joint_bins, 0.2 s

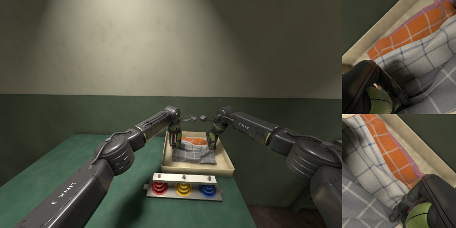R joints 93 27 -95 54 -86 75 -160, 616 -201 853, -41 2 -91, 90 14 -41, 0, tips 11 53 117, 20 39 121, 4 62 124, -12 47 121, -28 87 110. L joints 87 -4 -78 33 76 -81 29, 616 -18 850, -42 -1 -91, -90 16 41, 0, tips 12 -53 120, 21 -45 124, 3 -61 126, -13 -49 121, -28 -51 109. Torso joints 305. Base. Camera 116 2 1305, 90 4 -44, 4 -100 0

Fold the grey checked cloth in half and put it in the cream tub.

125 123 128 117 128 126 122 0 128 128 128 128 128 128 128 128 128 128 128 128 128 128 128 129 115 129 98 129 133 112 0 128 128 128 128 128 128 128 128 128 128 128 128 128 128 128 128 128 128 128
